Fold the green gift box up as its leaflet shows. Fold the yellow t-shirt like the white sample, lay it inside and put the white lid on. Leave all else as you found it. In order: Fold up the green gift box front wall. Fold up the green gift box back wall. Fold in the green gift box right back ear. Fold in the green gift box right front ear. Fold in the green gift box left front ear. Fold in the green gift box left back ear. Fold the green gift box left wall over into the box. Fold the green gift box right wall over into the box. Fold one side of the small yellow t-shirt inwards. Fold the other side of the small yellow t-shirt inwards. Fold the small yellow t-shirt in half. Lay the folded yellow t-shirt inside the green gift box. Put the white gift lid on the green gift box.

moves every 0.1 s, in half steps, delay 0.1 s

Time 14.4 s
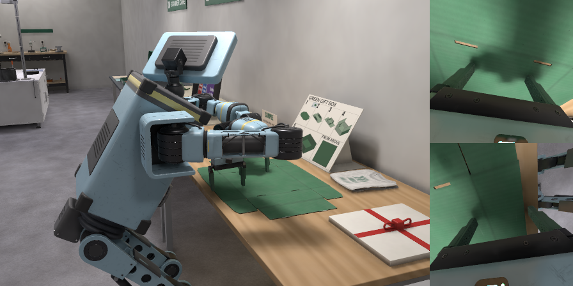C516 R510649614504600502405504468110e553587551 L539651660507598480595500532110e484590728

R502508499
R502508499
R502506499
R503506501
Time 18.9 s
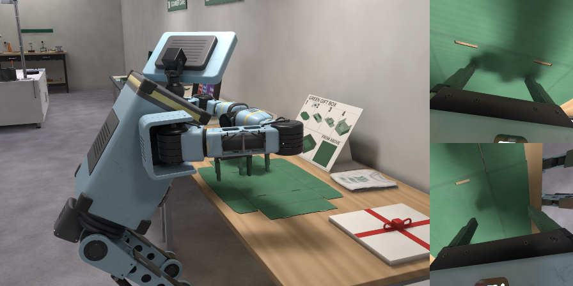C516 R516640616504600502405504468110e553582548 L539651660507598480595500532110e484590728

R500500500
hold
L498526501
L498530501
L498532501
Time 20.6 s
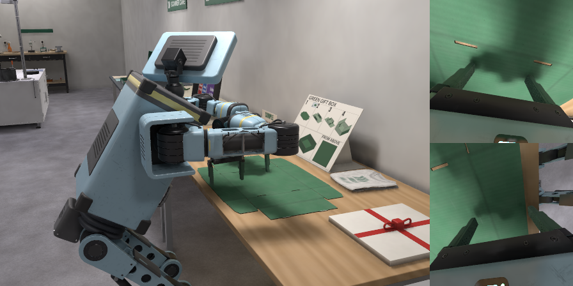C516 R509647623504600501405504468110e552586559 L539651660507598480595500532110e484591728

R495524508
R500508504
R503502501
hold
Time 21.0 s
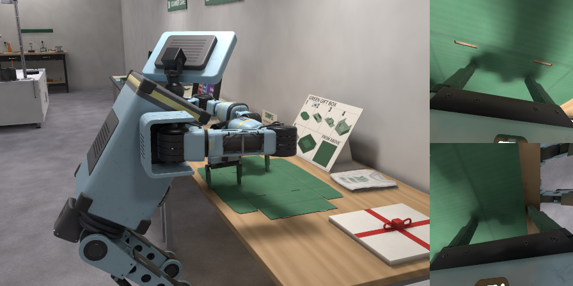C516 R507651624504600501405504468110e551589562 L539651660507598480595500532110e484591728

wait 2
R505500502
hold
R505502502
hold
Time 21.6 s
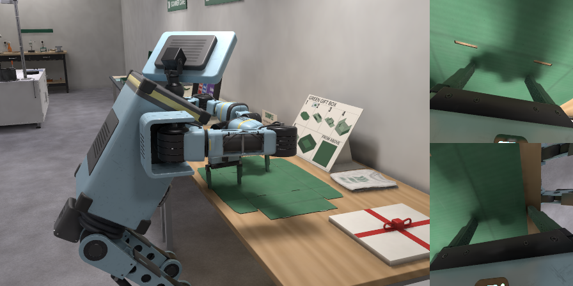C516 R507651624504600501405504468110e551589562 L539651660507598480595500532110e484591728

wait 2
R503502501
R503504501
hold
R503504501
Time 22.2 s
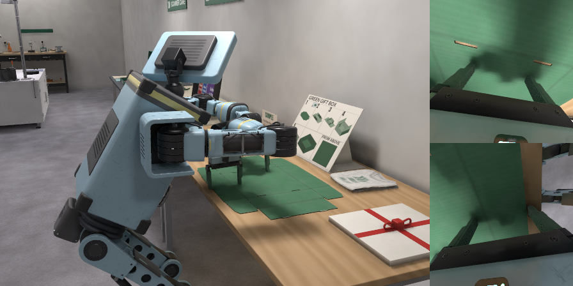C516 R508652624504600501405504468110e551589562 L539651660507598480595500532110e484591728

hold
hold
R503502501
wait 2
R505502502
R508502504
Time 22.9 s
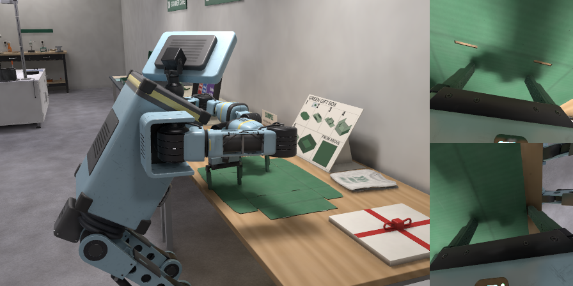C516 R508652624504600501405504468110e551589562 L539651660507598480595500532110e484591728

R510502503
R511502502
R512502504
R514502503
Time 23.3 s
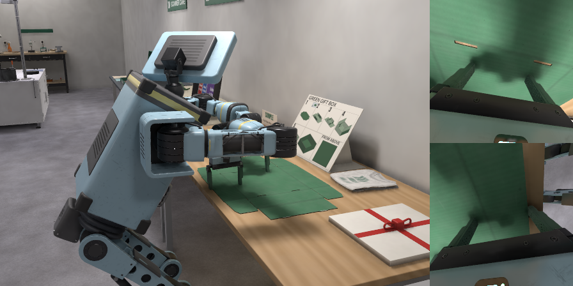C516 R508652625503600501405503468110e551589562 L539651660507598480595500532110e484591728

hold
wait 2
R512498504
R512496504
R512494504
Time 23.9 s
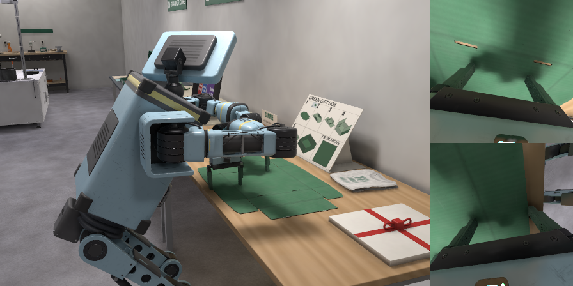C516 R508652625503600501405503468110e551589561 L540651660507598480595500533110e484591728

R514494503
R514492503
R513492506
hold
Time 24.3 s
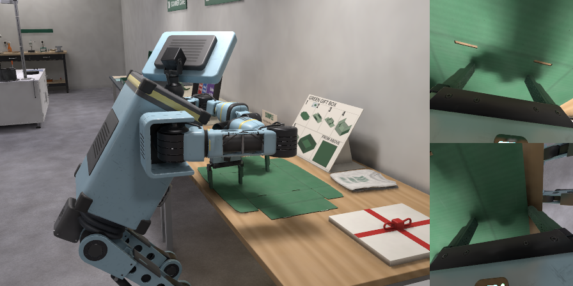C516 R509651625503600501405503468110e551589561 L540651660507598480594500533110e484591728

R512498504
hold
hold
R513494506
R513488506
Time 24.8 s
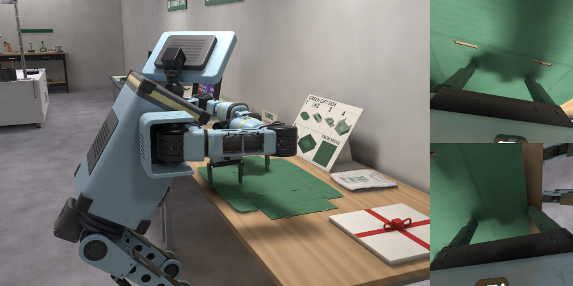C516 R509650625503600501405503468110e551588561 L540651660507598480594500533110e484591728

R515486505
R515486505
R515484507
R517482506
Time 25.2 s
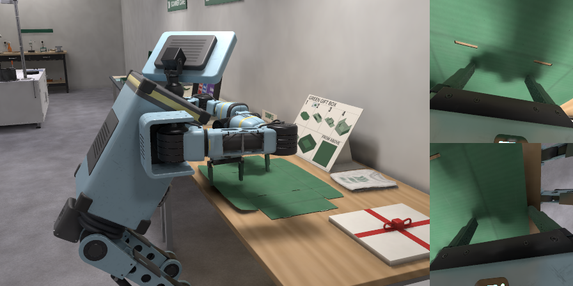C516 R509648625503600501405503468110e551587561 L540651660507598480594500533110e484591728

R517484506
R517486506
R515490507 L496536500
R515496505
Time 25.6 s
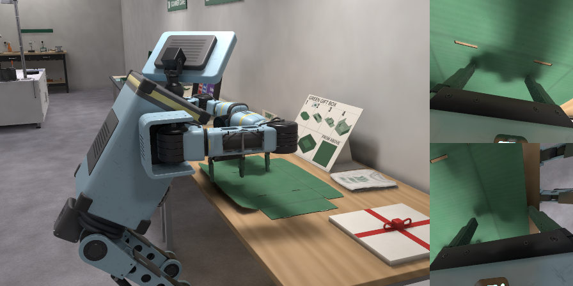C516 R510644625503600501405503468110e551585561 L540651660507598480594500533110e484591728

hold
hold
R515494507
R520486508
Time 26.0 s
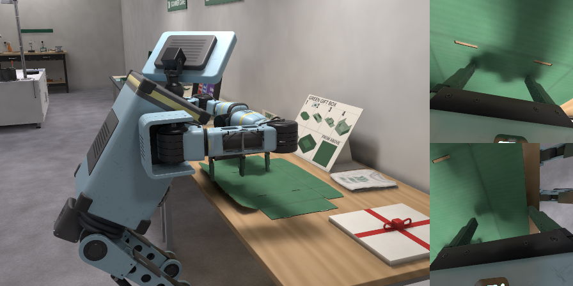C516 R510644625502600501405503468110e551585561 L540651660507598480594500533110e484591728

R522482509
R524482508
R527484509
R527484509
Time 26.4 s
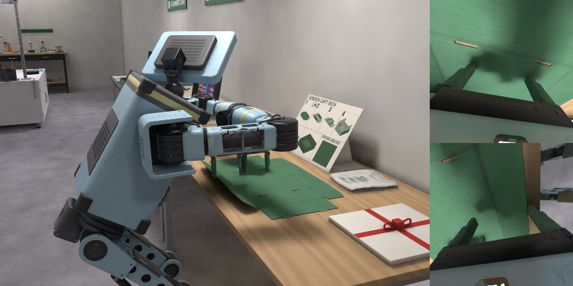C516 R512640626502600500405502468110e551583560 L540651660507598480594500533110e484591728

R527488509
R524492508
R510496505
hold
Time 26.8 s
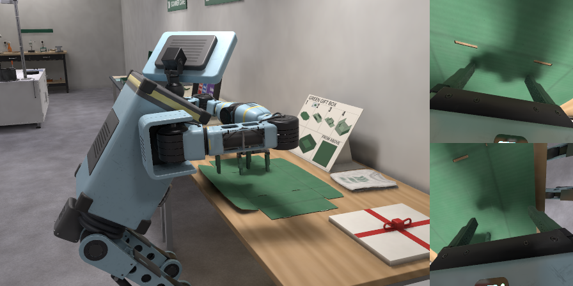C516 R516637627503600501405504468110e551581559 L540651660507598480594500533110e484591728

hold
hold
R495508498
R483514494
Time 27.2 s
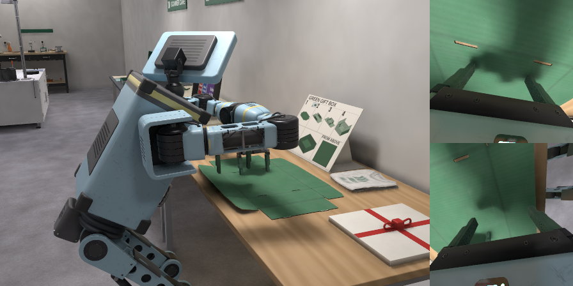C516 R516637627504600501405504468110e551581559 L540651660507598480594500533110e484591728

R473520491500498500500e498500507
R468526488e499506509
R471532490
R476536492
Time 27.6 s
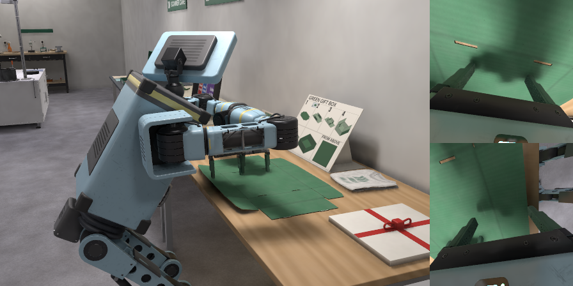C516 R509643625504600501406505468110e551583561 L540651660507598480594500533110e484591728

R486536497
R497538499
R502532499
R503522501
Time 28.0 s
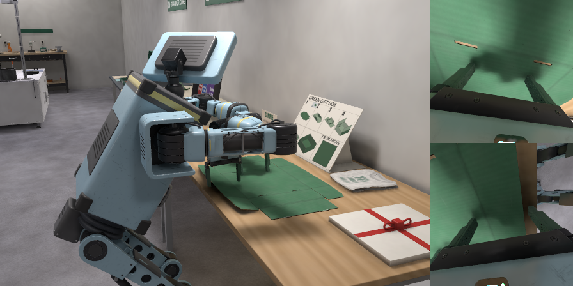C516 R507650624504600501406504467110e551587562 L540651660507598480594500533110e484591728

R503512501
hold
hold
hold
R508500505
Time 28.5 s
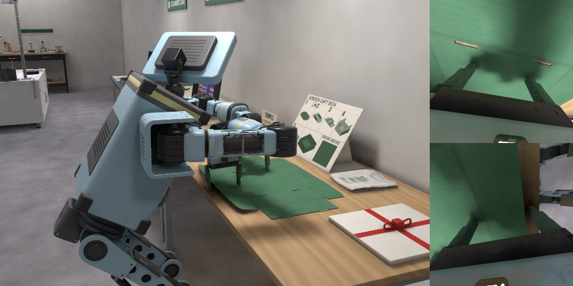C516 R507652624504600501406504467110e551589562 L540651660507598480594500533110e484591728

R515500507500502500500
R517500506
R513500506
R510494505
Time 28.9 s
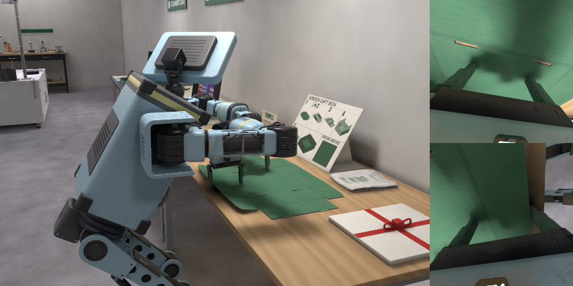C516 R509651625504600501405504468110e551589562 L540651660507598480594500533110e484591728

R510488505
R512482504
R512480504
R515478505
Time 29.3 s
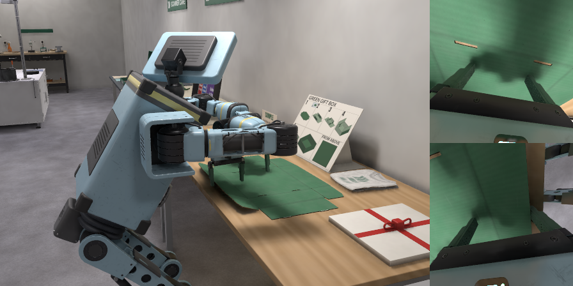C516 R510648625504600501405504468110e551587561 L540651660507598480594500533110e484591728

R515476505
R517476506
R517476506
R520476508e502480493
